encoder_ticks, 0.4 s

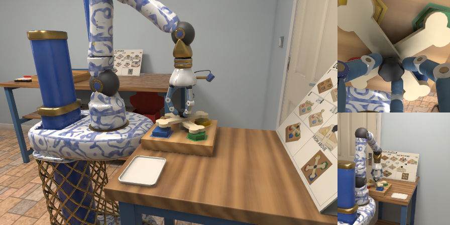R joints 0 0 -5 128 0 52 105, 373 -22 106, 0 0 -100, -32 -95 0, 32, tips 0 -26 147, 16 13 146, -19 17 147. Torso joints 510. Base. Camera 524 -727 336, -26 91 -31, 96 27 -2
2042,2045,1996,3504,2049,2642,3238,32,0,-26,147,16,13,146,-19,17,147,510,0,0,2048

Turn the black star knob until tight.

2042,2046,1996,3504,2049,2642,3238,45,0,-32,147,26,16,147,-26,16,147,510,0,0,2048
